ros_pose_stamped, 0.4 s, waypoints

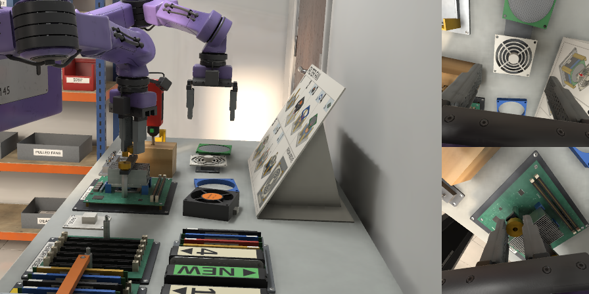R 352 72 96, 0 0 -100, 95 -30 0, 24. L 454 315 135, 0 -1 -100, 97 25 0, 94. Base. Camera 869 -1080 415, -26 94 -24, 96 28 4
right_pose: {position: {x: 0.3516, y: 0.0719, z: 0.0963}, orientation: {x: -0.806, y: -0.592, z: -0.002, w: 0.000}}
right_gripper: {position: 0.0243}
left_pose: {position: {x: 0.4543, y: 0.3146, z: 0.1347}, orientation: {x: 0.611, y: 0.792, z: -0.002, w: 0.004}}
left_gripper: {position: 0.0939}
base: {forward: 0.0000, left: 0.0000, turn_left: 0.000}

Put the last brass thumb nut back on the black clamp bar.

right_pose: {position: {x: 0.3515, y: 0.0717, z: 0.0914}, orientation: {x: -0.819, y: -0.574, z: -0.001, w: 0.000}}
right_gripper: {position: 0.0154}
left_pose: {position: {x: 0.4543, y: 0.3145, z: 0.1347}, orientation: {x: 0.611, y: 0.792, z: -0.002, w: 0.003}}
